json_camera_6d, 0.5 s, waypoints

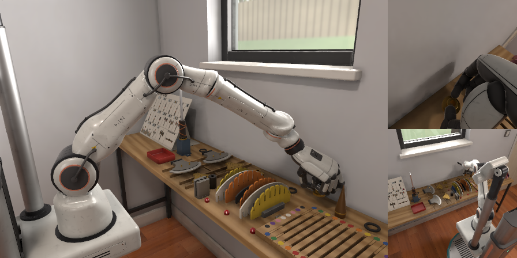R 441 220 987, 16 87 46, 85 11 -51, 8, tips 24 45 155, 25 86 157, 9 63 94, -14 59 84, -30 58 76. Base. Camera 555, -4 -96 -29
{"arm": {"position": [0.441, 0.220, 0.987], "rotation": [0.500, -0.477, 0.723, 0.850, 0.111, -0.514], "gripper": 0.008, "thumb": [0.024, 0.045, 0.155], "index": [0.025, 0.086, 0.157], "middle": [0.009, 0.063, 0.094], "ring": [-0.014, 0.059, 0.084], "little": [-0.030, 0.058, 0.076]}, "base": [0.000, 0.000, 0.000]}

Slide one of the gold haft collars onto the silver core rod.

{"arm": {"position": [0.401, 0.184, 1.016], "rotation": [0.425, -0.486, 0.764, 0.893, 0.088, -0.441], "gripper": 0.000, "thumb": [0.025, 0.048, 0.153], "index": [0.026, 0.082, 0.155], "middle": [0.009, 0.062, 0.094], "ring": [-0.014, 0.059, 0.084], "little": [-0.030, 0.058, 0.077]}, "base": [0.000, 0.000, 0.000]}
